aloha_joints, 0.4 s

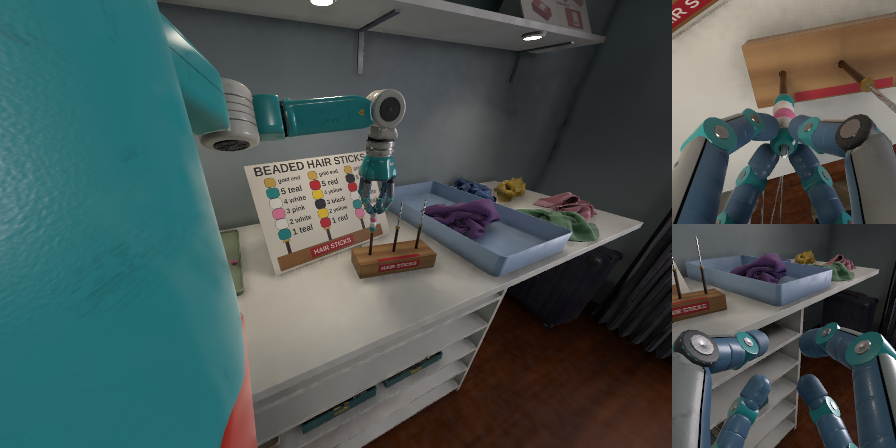R joints 4 29 -72 109 -87 -42 -124, 320 -29 147, 85 53 0, 38 -61 -70, 30, tips 0 -22 123, 22 0 123, 0 21 123, -22 0 123. L joints 34 59 -28 86 -114 95 36, 469 454 185, 1 1 -100, 96 28 1, 14, tips 0 13 123, 13 0 124, 0 -14 123, -14 0 123. Torso joints 563. Base. Head 58 28. Camera 124 77 406, 47 75 -47, 85 -53 0
[0.593, 1.035, -0.492, 1.502, -1.991, 1.652, 0.633, 0.11, 0.000, 0.013, 0.123, 0.013, 0.000, 0.124, 0.000, -0.014, 0.123, -0.014, 0.000, 0.123, 0.070, 0.511, -1.255, 1.898, -1.510, -0.727, -2.158, 0.23, 0.000, -0.022, 0.123, 0.022, 0.000, 0.123, 0.000, 0.021, 0.123, -0.022, 0.000, 0.123, 0.563, 0.000, 0.000, 0.000, 1.013, 0.488]

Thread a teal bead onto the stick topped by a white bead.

[0.609, 1.068, -0.472, 1.539, -1.957, 1.695, 0.651, 0.20, 0.000, 0.019, 0.123, 0.020, 0.000, 0.123, 0.000, -0.019, 0.123, -0.019, 0.000, 0.123, 0.070, 0.512, -1.255, 1.898, -1.511, -0.727, -2.158, 0.23, 0.000, -0.022, 0.123, 0.021, 0.000, 0.123, 0.000, 0.021, 0.123, -0.021, 0.000, 0.123, 0.563, 0.000, 0.000, 0.000, 1.013, 0.488]
